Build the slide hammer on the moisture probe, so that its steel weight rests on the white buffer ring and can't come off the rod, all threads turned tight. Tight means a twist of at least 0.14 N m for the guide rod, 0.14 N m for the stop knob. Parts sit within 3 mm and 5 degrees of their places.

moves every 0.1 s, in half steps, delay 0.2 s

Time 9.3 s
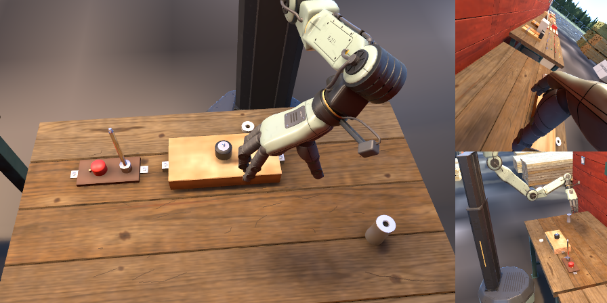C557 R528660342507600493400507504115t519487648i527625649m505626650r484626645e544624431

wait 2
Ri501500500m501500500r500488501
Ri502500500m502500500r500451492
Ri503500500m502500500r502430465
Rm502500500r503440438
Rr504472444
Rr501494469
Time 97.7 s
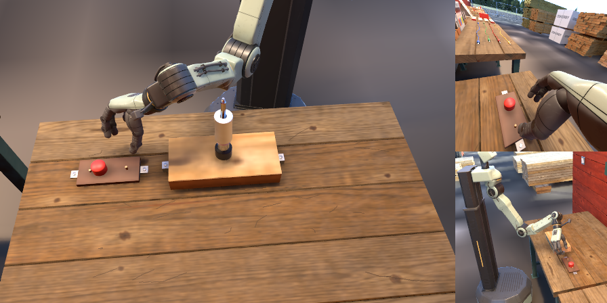C557 R432701390474591469423500563066t520514648i531598650m508599650r487549579e510691458

R454512490498514501500t499501500i500498500m500498500r500500501
R472506495498508501500t500506500i500496500m500496500r500500499
Rt500495501i500501501m500500501r500500501
Ri500501500
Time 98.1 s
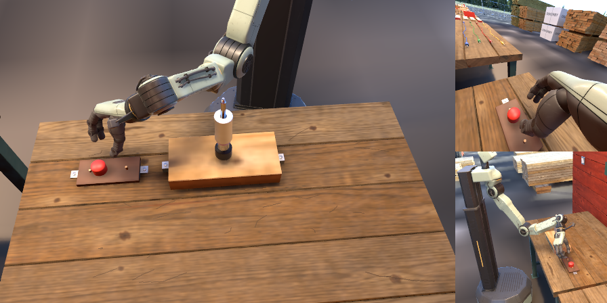C557 R421703388470591471431500573055t520521648i531594650m508595649r487548579e505686453

Ri500502500m500501500
hold
hold
hold
hold
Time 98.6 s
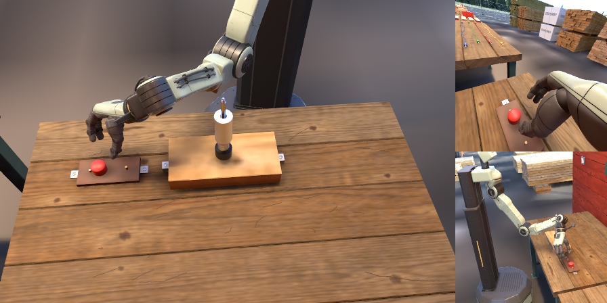C557 R421703388470591471432500573058t520517649i531595650m508595650r487549579e504686453

hold
R492510492508500492500t500501500i500499500m500499500
R483522484516500483500
R478528481520500480500
R478530481519500478500
R481528482519500478500
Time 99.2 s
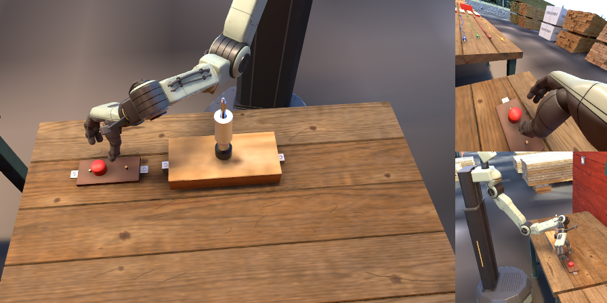C557 R419706387475594477432500573058t520518649i531594650m508594650r487549579e501682449

R483528484518500481500
R483530484514500484500
R486530485513500486500
R487528489511500489500
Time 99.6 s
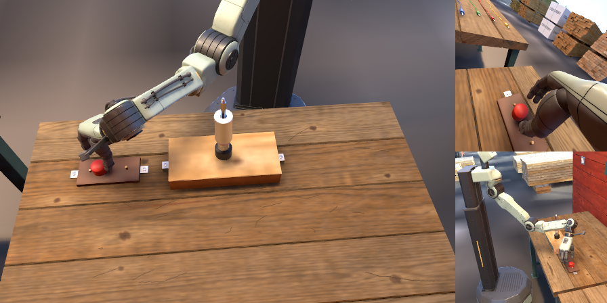C557 R416712384489599490432500573057t520518649i531594650m508594650r487549579e493669440

R492522492508500492500
R495512497
hold
R500500500
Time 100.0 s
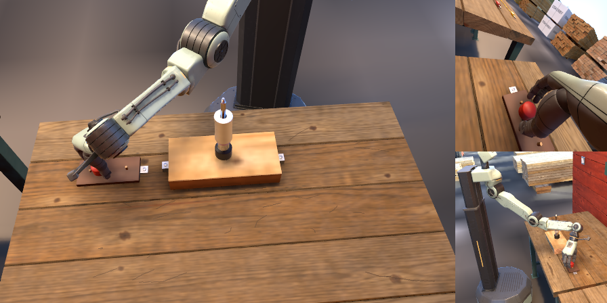C557 R413718381499600499432500573057t520518649i531594650m508594650r487549579e486656432

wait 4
R500498500t500502500i500498500m500498500
Rt500505500i500495500m500495500
Ri500495500m500495500
Rt500505500i500495500m500495500
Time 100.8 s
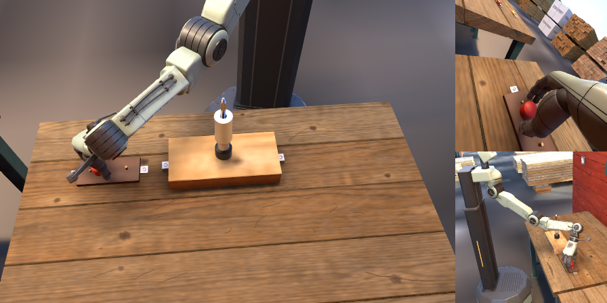C557 R413719381500600500432500573056t520518649i531594650m508594650r487549579e486655432

Rt500504500i500495500m500495500
R502502499t500504500i500495500m500495500
Rt499504500i500495500m500495500
R501500502t499505500i500495500m500495500
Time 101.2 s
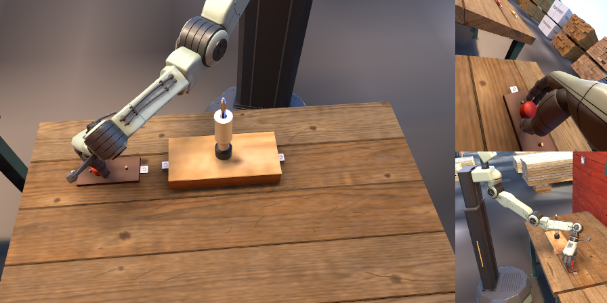C557 R413719381500600500432500573044t520524649i531587650m508587650r487549579e486655432

Rt500505500i500495500m500495500
Rt500501500i500495500m500495500
Rt500505499i500498499m500499499
Rt501512497i499496498m500496498r500500497
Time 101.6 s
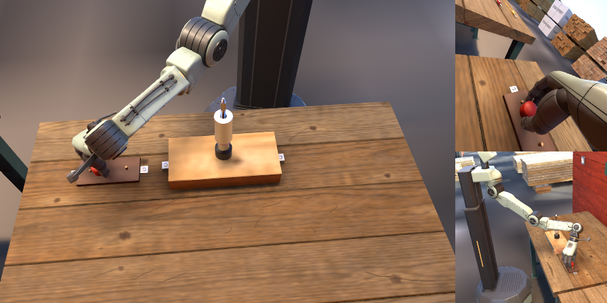C557 R413719381500600500432500573035t519528649i531582650m508582650r487549579e486656432

Rt502520495i499494498m500494497r500500496
Ri499492498m500492497
Rt501518496i499491498r500500497
Rm499491497r500500497
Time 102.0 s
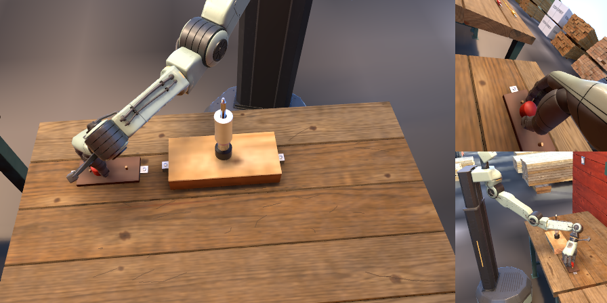C557 R413719381500600500432500573032t520530649i531581650m508581650r487549577e486656432

Rr500500497
Rr500501497
Rr500501497
hold
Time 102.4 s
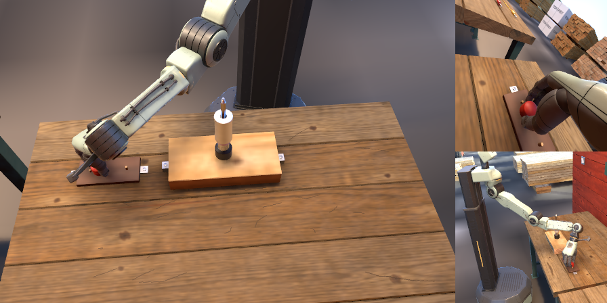C557 R413719381500600500432500573032t519530649i531581650m508581650r487549574e486656432

R500496500r500501497
R500478500
R503458497500498500500
R513438488500488500500i499491498r500502498
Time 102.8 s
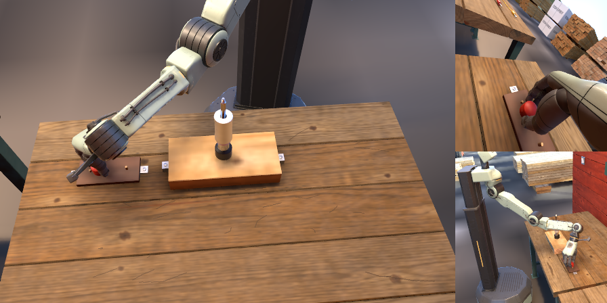C557 R413719381500600500432500573032t519530649i531581650m508581649r487550570e486656432

R525426479500476500500
R538422465502462499500
R548424456502452499500
R554422448500446500500
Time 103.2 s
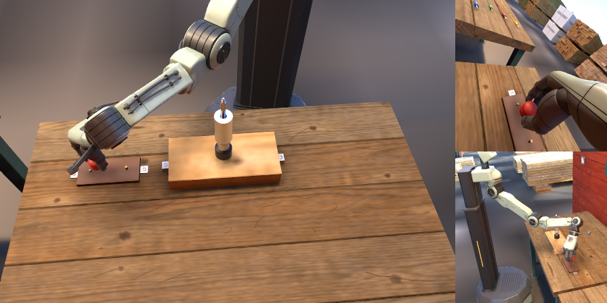C557 R416706379500600499425500566032t519530649i531581650m508581649r486552567e489659433

R560418445500440500500
R555424450500444500500
R541442462499458498500
R525466477499474498500
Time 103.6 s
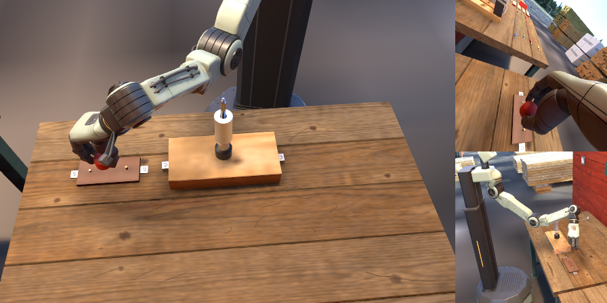C557 R427689368500600500405500531032t519530649i531581650m508581649r486552567e496664432

hold
R501498498
hold
hold
